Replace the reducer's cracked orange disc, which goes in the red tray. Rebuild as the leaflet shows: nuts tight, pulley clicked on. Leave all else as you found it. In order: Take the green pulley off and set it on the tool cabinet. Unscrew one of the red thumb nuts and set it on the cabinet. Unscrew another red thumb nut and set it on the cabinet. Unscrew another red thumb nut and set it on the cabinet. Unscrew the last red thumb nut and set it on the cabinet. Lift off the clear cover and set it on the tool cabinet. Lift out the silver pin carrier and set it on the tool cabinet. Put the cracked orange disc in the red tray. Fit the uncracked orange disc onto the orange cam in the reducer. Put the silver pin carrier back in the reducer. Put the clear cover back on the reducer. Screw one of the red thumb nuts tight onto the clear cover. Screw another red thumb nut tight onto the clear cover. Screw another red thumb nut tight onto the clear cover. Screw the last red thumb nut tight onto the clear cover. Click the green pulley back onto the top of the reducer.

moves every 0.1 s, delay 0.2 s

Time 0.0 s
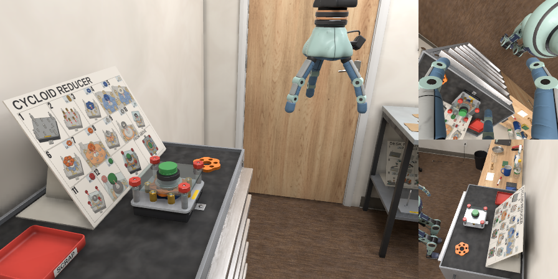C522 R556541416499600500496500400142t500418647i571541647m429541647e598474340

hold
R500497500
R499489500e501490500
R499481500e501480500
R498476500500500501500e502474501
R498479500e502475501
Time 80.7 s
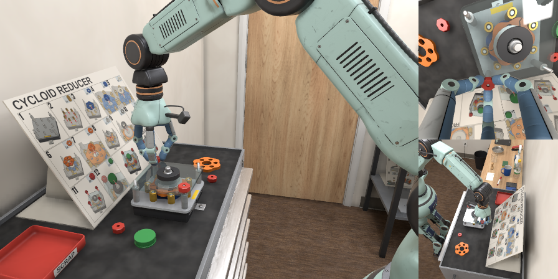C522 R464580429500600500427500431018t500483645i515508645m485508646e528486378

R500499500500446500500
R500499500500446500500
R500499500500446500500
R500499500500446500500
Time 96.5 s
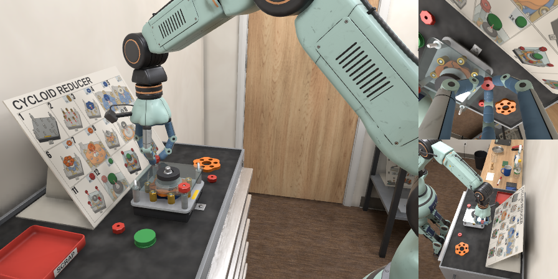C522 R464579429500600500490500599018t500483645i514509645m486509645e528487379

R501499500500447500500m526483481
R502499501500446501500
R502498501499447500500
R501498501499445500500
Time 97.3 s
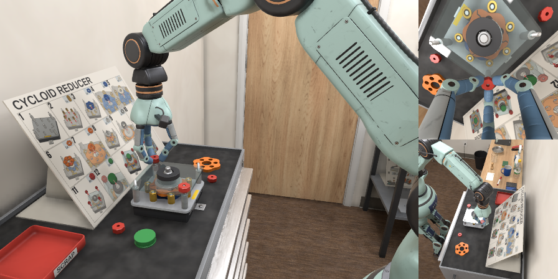C522 R464579429500600499403500475018t500483645i514509645m485509645e528487379

R501499501500447500500
R501499501500446500500
R501498501500445500500
R500498501499446500500
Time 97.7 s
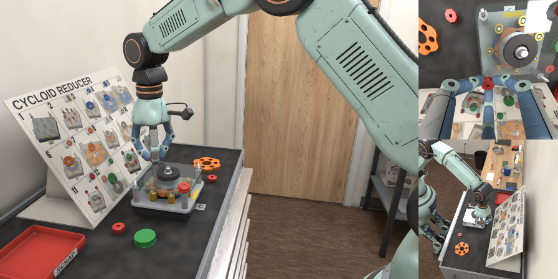C522 R464579429500600500451500413018t500483645i514509645m485509645e528486379

R500499501499447501500
R500499501500447501500
R500498501500446501500
R500498501500459500500
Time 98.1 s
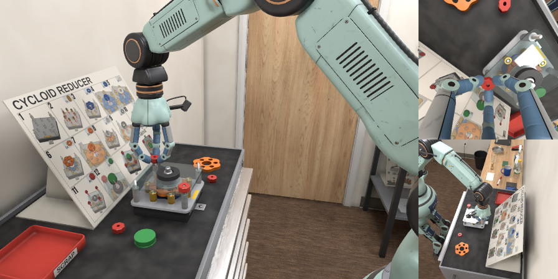C522 R464579429500600500519500402018t500483645i514509645m485509645e528486379

R500499501500479500500i474482480m525482481
hold
hold
R500499500500502500500t500517491i480486486m520486486
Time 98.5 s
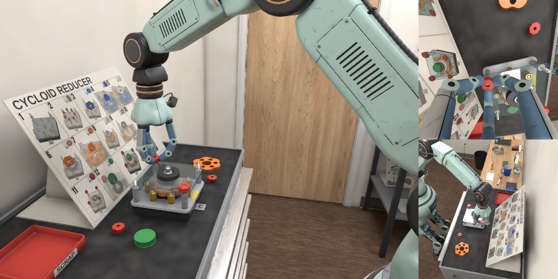C522 R464579429500600500554500416018t500483645i514509645m485509645e528487379

R500499500500504500500t500506497i493495496m507495496
R500499501500513500500t500499500i501501500m499500500
R500499501500524500500t500497500i502502500m497501500
R500499500500537500500t500496500i503502500m497501500
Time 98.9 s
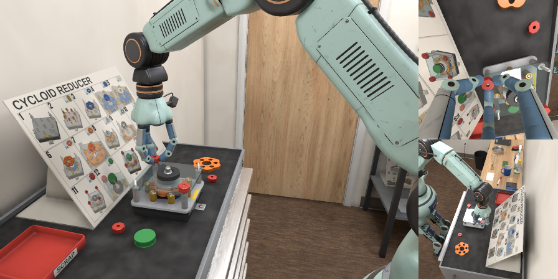C522 R464579429500600500547500412021t500482645i515509646m484510646e528486379

R500499500501547500500
R500500500501550499500
R500501500500551499500t500499500i503501500m498501500
R500501500500553500500t500498501
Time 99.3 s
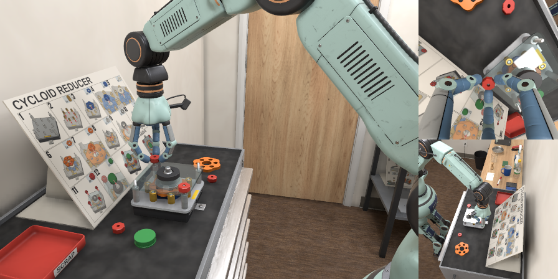C522 R464578429500600500485500401027t500478645i518511646m481511646e528486378

R500500500500552500500t500497501i503501501m497501501
R500499500500551500500
R500500500500552500500i502501501
R500500500501552500500
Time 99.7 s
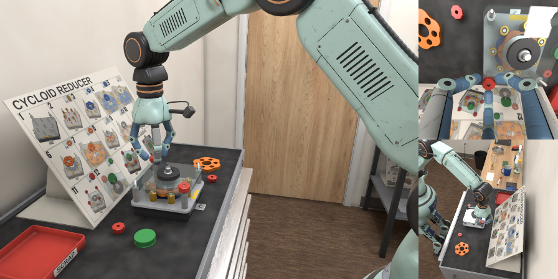C522 R464578429500600499415500448033t500475646i521512647m479512646e528486379

R500500500501552499500
R500500500500551499500
R500500500500551500500
R500500500500551500500
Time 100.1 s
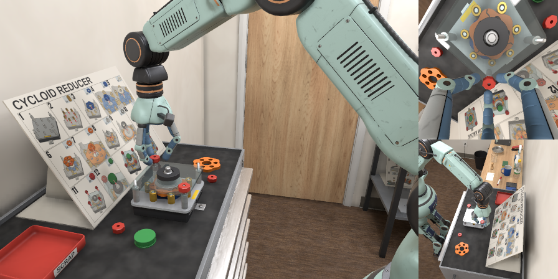C522 R464579429500600500403501523034t500475646i522513647m478512647e528487379

R500500500500551500500
R500500500501553500500
R500500500501552500500
R500500500500552500500
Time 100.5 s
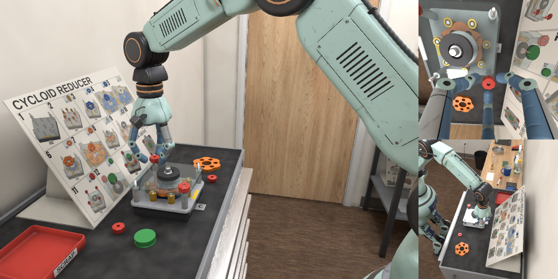C522 R464579429500600500439500579034t500475646i522513647m478512647e528486379

R500500500500547500500
R500500500500531500500
hold
hold
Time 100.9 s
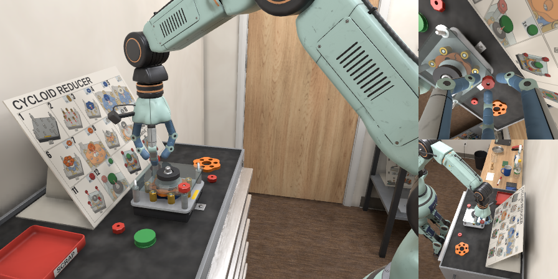C522 R464579429500600499499501600034t500475646i522513647m478512647e528486379

hold
Rt500504500i495497500m504498500
hold
Rt500504500m504498500
Rt500504501i496498500m504497500
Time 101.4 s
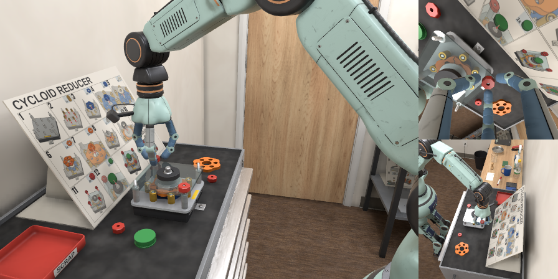C522 R464579429500600499500501600028t500478646i519511647m481511647e528486379

Rt500500501i498499499m501499499
Rt500507497i489494495m510494495
Rt500510494i485491491m513493492
Rt500511494i485491491m513493493
R500499500500488500500t500513493i482489489m516491491
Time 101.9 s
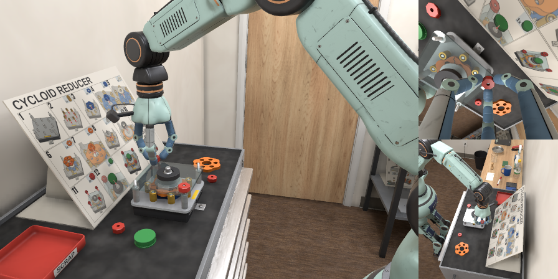C522 R464579429500600499500501600020t500481646i516509646m485508645e528486379

R500499500501466500500t500516492i479488487m519490489
R500499500501451500500
R500499500500446500500t500517492i479487486m520491488
R500499500499445500500t500519490i476484483m523489485
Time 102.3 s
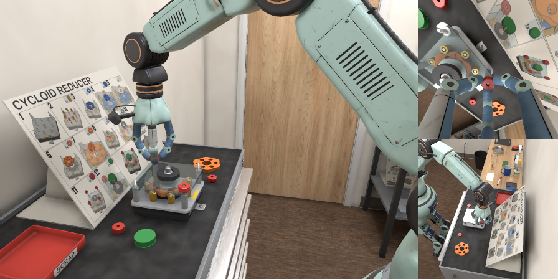C522 R464579429500600501458499591019t500481645i515510646m485507645e528486378

R500499500499445499500t500521489i474482481m526488483
R500499500500445500500t500521487i473481479m527487481
R500499500500444500500m527488481
R501499500499445500500
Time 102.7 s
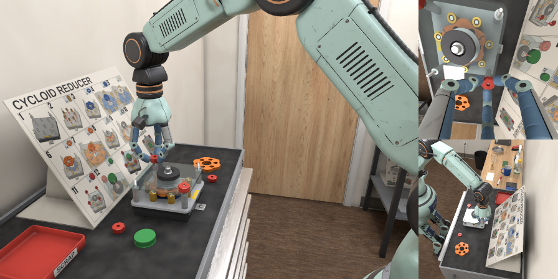C522 R464579429500600500409500540018t500482645i514510646m485506645e528486378

R500499500499445500500
R500499500500446500500
R501499500500445500500t500521488i474480479m528489482
R501499500500444500500
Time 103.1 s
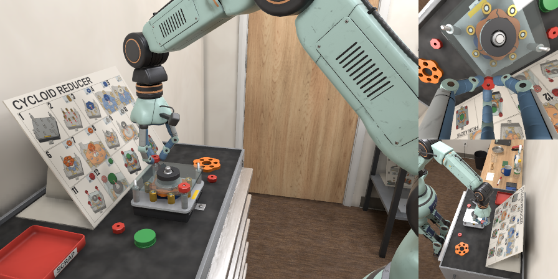C522 R464579429500600500408500460018t500482645i514510646m485506644e528486379

R501499500500445499500
R501499500500445499500
R501500500499446500500
R501500500499445500500
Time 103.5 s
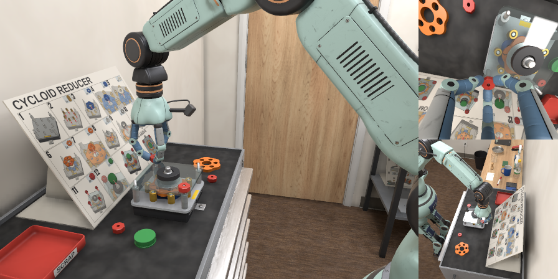C522 R464579429500600500477500403018t500483645i515510646m485507644e528486378

R501500500500445500500
R501498500500460500500
R501495501500488500500
R500490501500513500500i474480479m528490482
